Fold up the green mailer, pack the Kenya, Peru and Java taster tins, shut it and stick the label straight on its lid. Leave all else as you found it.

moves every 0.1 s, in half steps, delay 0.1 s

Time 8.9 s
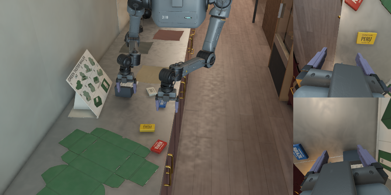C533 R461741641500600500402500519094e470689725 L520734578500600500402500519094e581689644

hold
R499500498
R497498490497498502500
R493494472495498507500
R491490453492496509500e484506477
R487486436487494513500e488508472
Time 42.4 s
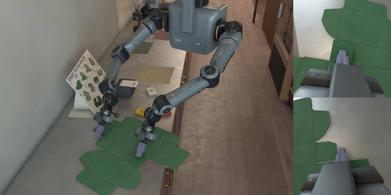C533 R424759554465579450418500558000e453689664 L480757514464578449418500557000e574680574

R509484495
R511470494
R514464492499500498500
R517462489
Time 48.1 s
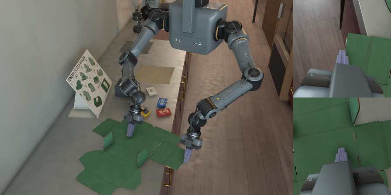C533 R466759555473588462418500558000e465695657 L538759505473588461418501557000e623679562

L489464509
L484460512
L478460515
L471462521
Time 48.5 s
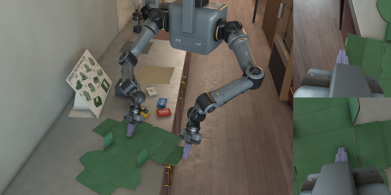C533 R466759555472588462418500558000e465695657 L537752506474588461418501557000e624676561

L466466525e479484493
L461472528
L460478530
L457488532
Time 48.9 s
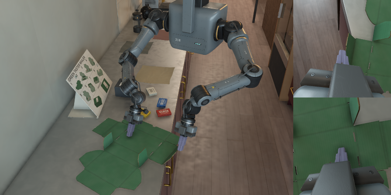C533 R466759555472588462418500558000e465695657 L530744511473588461418500557000e620673560

L463490527502500503500
L497478505510500513500
L534462478517500525540
L560454460523500533540
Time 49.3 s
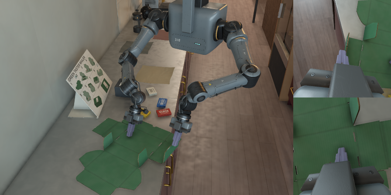C533 R466759555473588462418500558000e465695657 L528739512465588467418488557000e622673560

L562454459525500534540
L540472476518500526540
L514492492511500517540
L503502500506500511530
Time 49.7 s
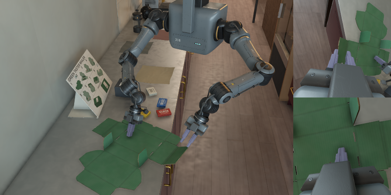C533 R466759555473588462418500558000e465695657 L536732507449583479423466554033e634671561

L503500500
hold
hold
hold
L501532502504500505500
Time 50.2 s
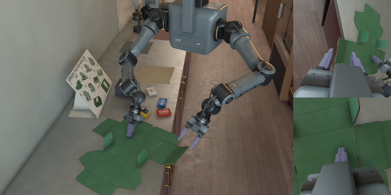C533 R466759555473588462418500558000e465695657 L536732507446582480424463553056e635672562

L500562500509500511500e501524507
L501574502510502513500
L497568502508500514500
L480560516507500512500
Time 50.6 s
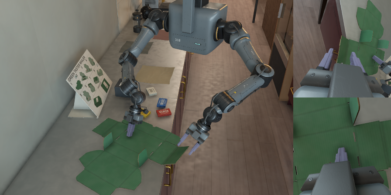C533 R466759555473588462418500558000e465695657 L536744507440578485427454551056e635679564

L463544527506500511460
L461506528505500506460
L469474525501500502460
L483472511
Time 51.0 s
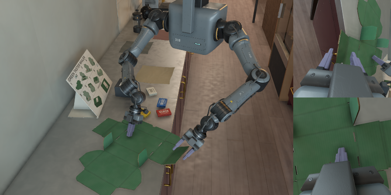C533 R466759555473588461418500558000e465695657 L529751512435575489431447549056e632683565

L497492505500500500460
L500500503500500500471
hold
hold
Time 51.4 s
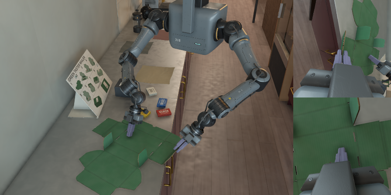C533 R466759555473588462418500558000e465695657 L527748513435575488430448549002e632682564

L498498504
L492478509495500491500
L481458515488500482500
L467446526483500472500
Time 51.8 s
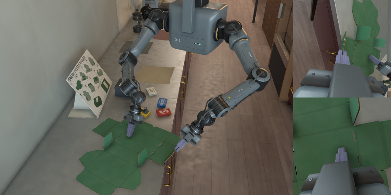C533 R466759555473588462418500558000e465695657 L526745513438577486429451550002e631681564

L455444533479500468500e438458477
L444450539478502466500
L438458544477502465500
L435472547477502465500
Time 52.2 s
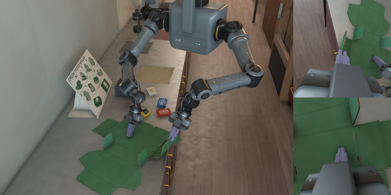C533 R466759555472588462418499558000e465695657 L518732519463587468419486556002e611670559

L438484544479502471520e379466509
L460496530490502485500e428476509
hold
hold
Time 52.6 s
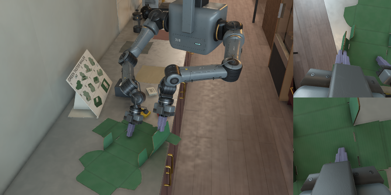C533 R466759555473588462418500558000e465695657 L508727526481588456419511557002e594664560

L497512505502500506500
hold
L503492500
L506446498504500505500e510450490
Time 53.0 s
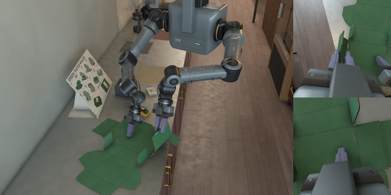C533 R466759555473588461418500558000e465695657 L508728526479588457419509557022e595665560

L503408498505500506478e512408486
L477438516505500506500e488418494
R501518504 L446496541505500506500e459468507
R501500504 L441540545505500506500e454510513
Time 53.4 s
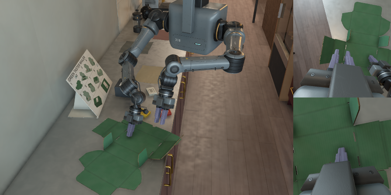C533 R466759555473588462418500558000e464695657 L506715527476588459418504558016e595651558

R495482509 L455564536
R457478532 L472580522501500502500
R411488558e442494562 L482588512501500502500
R391498575e434490578 L488594507e493558511
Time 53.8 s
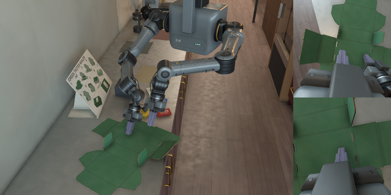C533 R463756558473588462418500558000e462695660 L496728535473588461418501557000e586656561

R392498573e440490579 L492594506e493558513
R394500572e446490579 L497594505e491550515
R394500572e453486579 L495588504e488542514
R392500573e459482574 L495566504
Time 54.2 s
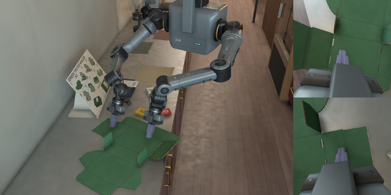C533 R436756577473588462418500558000e446692681 L493751537473588461418500557000e583670565

R401502569e467482567 L498540501
R435510544 L499522498
R472518517 L500518500
R493522503 L502516499
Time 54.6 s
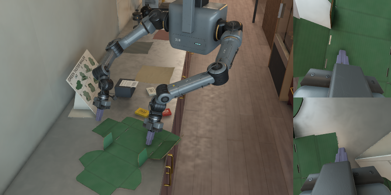C533 R418757589473588462418500558000e441690691 L492759537473588461418500557000e582673567

R497522502500500500500 L503520500
R498514504
hold
hold
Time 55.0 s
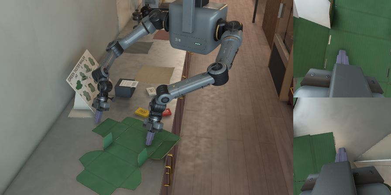C533 R418760589473588461418500557000e442691692 L492759537473588461418500557000e582673567

R507506497
R515504490
R523504487
R524504486 L502520499
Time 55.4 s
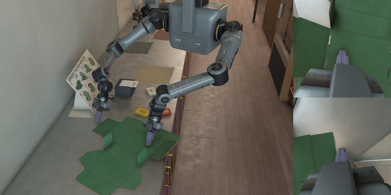C533 R418760589473588462418500558000e442691691 L492759537473588461418500557000e582673567

R517496489
R511484494499498498500
R511470494
R514462492
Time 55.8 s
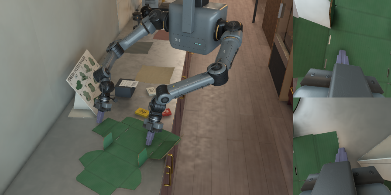C533 R420759587472588462418499558000e442691689 L492759537473588461418500557000e582673567

R518458488
R525458483
R531462481
R535466477
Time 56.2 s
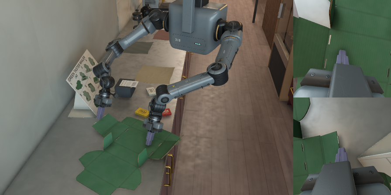C533 R423749585472588462418499557000e442689686 L492759537473588461418500557000e582673567

R540470473 L503522500
R543476471
R548486470
R543492473498500497500
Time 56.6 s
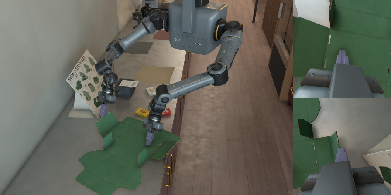C533 R429742581473588462418499557000e443688682 L492759537473588461418500557000e582673567

R507484497492500486500e492494512
R467470523483500475540
R443458541477500467540
R444456542475498466540
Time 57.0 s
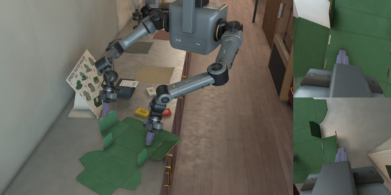C533 R431738580481588456419511557000e442687684 L492759537473588461418500557000e582673567

R463472527480500472540
R487492510488500482540
R501502502495500491540
R498500501498500497530
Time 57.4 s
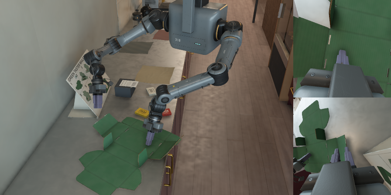C533 R423732585500582443424537553034e438686696 L492759537473588461418500557000e582673567

hold
R500502503
hold
hold
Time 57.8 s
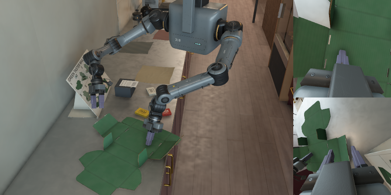C533 R423732585500582442424538553057e438686697 L492759537473588461418500557000e582673567

hold
hold
hold
R501502504
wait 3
R500530500498500494500
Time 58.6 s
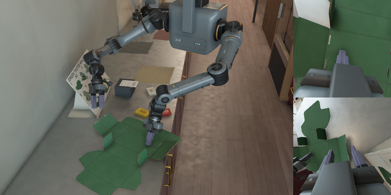C533 R423732586500582442424538553057e438687697 L492759537473588461418500557000e582673567

R502560499493500488500
R503570500490500487500
R506566498490500487500
R523558487491500489500
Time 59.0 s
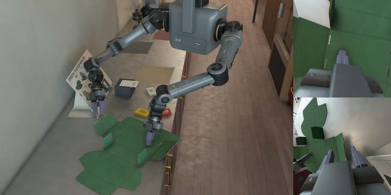C533 R423744585507578438427546550057e441691699 L492759537473588461418500557000e582673567

R540544476493500491460
R541510475495502494460
R534476478499500498460
R517474489500500500500
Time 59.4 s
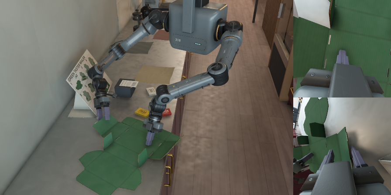C533 R431749580511575435430553548057e444697696 L492759537473588461418500557000e582673567

hold
R501500502500500500460
R501502502500500500465
hold
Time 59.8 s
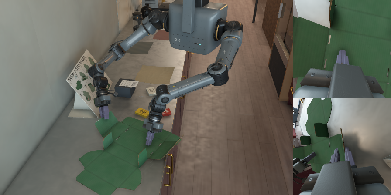C533 R432748579511575434430553548014e444696696 L492759537473588461418500557000e582673567

hold
hold
R506496498500498500500
R512478493506498508500
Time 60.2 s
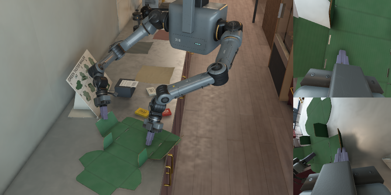C533 R432748579511575435430552549002e444696696 L492759537473588461418500557000e582673567

R523458487514500517500
R537446478520498525500
R548444470522498531500
R558450464525498534500
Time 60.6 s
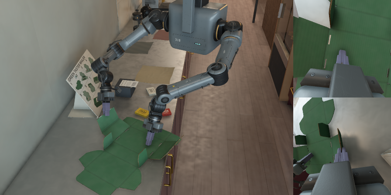C533 R437736576493585448422528556002e443690685 L492759537473588461418500557000e582673567

R566458458525498534500e519448393
R569472455523498533500e527432386
R564484459521498529520e534426396
R543496473511498517500e524452440
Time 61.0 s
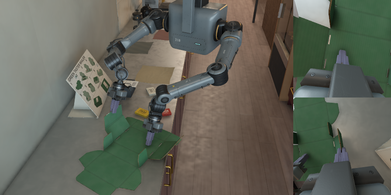C533 R449727567467588466419492558002e450675659 L492759537473588461418500557000e582673567

R520508489e506490488
Re495506509
hold
hold
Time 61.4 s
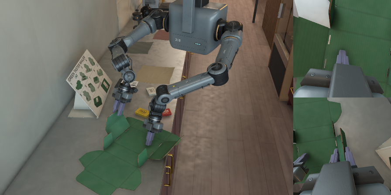C533 R451728566466588466418491557023e451673657 L492759537473588461418500557000e582673567

R500490503e493490503
R495446504498498497500e475434504
R491410515497500493478e463390512
R496446559503502488500e454408539
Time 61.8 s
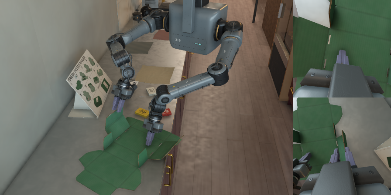C533 R450717567469588464418494557022e446660659 L492759537473588461418500557000e582673567

R508508606510500484500e450452568 L504518502
R513542625515500483500e450464581 L504500502
R511552617515500483500e459458574 L507482509502500499500
R505580586511500488500e476480553 L528478539508500494500e509494493
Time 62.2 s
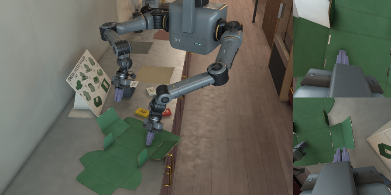C533 R452724591479594472418499557000e436650675 L493758538473588462418500557000e583673566

R497606551505500493500e488518533 L552486571514500489500e528492488
R495622529e497554518 L564496587517500489500e536498487
R495622517502500499500e502568509 L564502587518500488500e529506492
R498602507e507558499 L544514562e514512499
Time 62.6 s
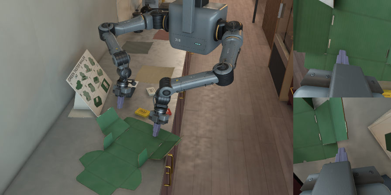C533 R452749599483595475418500557000e434659680 L505756555480594473418500558000e590672564

R500576497e509540493 L522524531505498496500
R500550497 L507524512
R500530500 L502518503
L500512500
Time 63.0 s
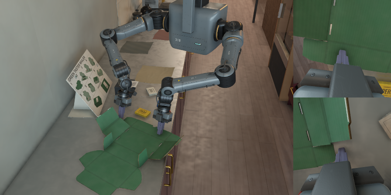C533 R452761599482595475418500557000e436665679 L508760559482595474418500557000e591675564

R500506500
hold
hold
R508506494
R517504489
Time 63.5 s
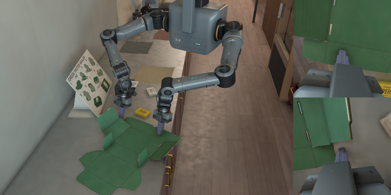C533 R452761599482595475418499557000e436666678 L508760559482595475418500557000e591675564

R523504484
R525502483
R520494487
R512484493
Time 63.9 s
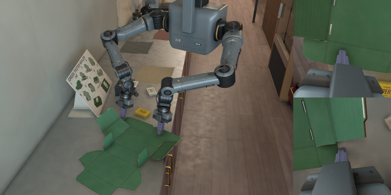C533 R455760596482595475418499557000e437666675 L508760559482595475418500557000e590675564

R508470494
R514462492
R517462489
R522464485
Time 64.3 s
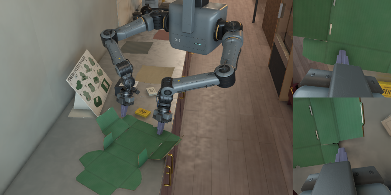C533 R457753595482595475418499557000e437663674 L508760559482595474418500557000e590675564

R526466482e507480479
R535470477
R546478468
R557488462
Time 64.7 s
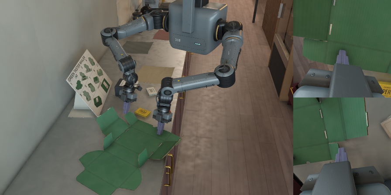C533 R463746591482595475418499557000e440660668 L508760559483595474418500557000e590675564

R560500460
R555508464
R551528467
R544544472e536522461
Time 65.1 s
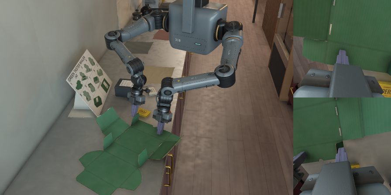C533 R474748583482595475418500557000e445661660 L508760559482595475418500557000e590675564

R531548481e527520473
R517542489 L506508498
R506532498 L531492481
R504522499 L562476459
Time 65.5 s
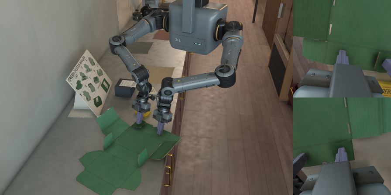C533 R479758579482595475418500557000e452667653 L510759558482595475418500557000e593674563

R503512498 L579478442
L583492441500502500500
R501508502 L584500445e587484487
L582502445e576484493
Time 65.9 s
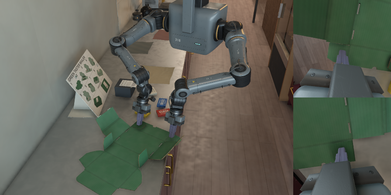C533 R480758579482595474418500557000e452668653 L526756547482595475418500558000e607672560

L563510457e558496499
L540518473e535504503
L520522487e515508503
L511522494e504506502
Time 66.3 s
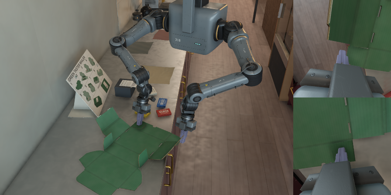C533 R480758579482595474418500557000e452668653 L538759538482595475418500558000e621670559

L504516499
hold
hold
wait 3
L498500501
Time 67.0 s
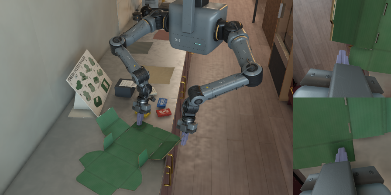C533 R480758579482595474418500557000e452668653 L539761538482595475418500558000e621671559

hold
hold
hold
L495500504
L488500507
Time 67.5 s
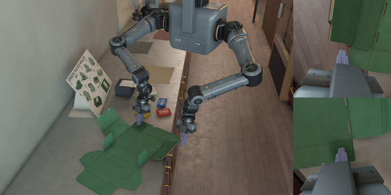C533 R480758579482595474418500557000e452668653 L538761538482595475418500558000e621671559

L485500510
L486498511
L491490507
L494482505
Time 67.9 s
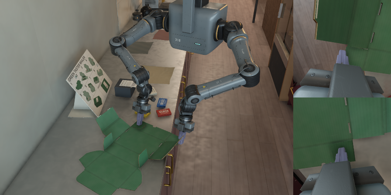C533 R480758579482595475418500557000e452668653 L535760540483595474418501557000e618672559

L491472507
L487464510
L484462512501500502500
L480464516
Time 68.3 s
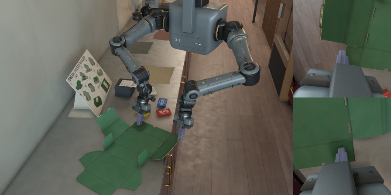C533 R480758579482595475418500557000e452668653 L534753541483595474418501557000e617669558

L472468520
L466470525
L454478532
L446488538e448496503
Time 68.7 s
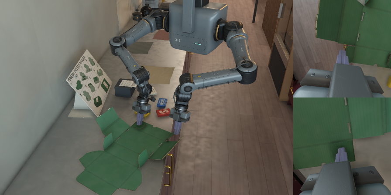C533 R480758579482595475418500557000e452668653 L529746544483595474418501557000e613667558

L446502541e441498506
L447510540
L449528536
L458544531
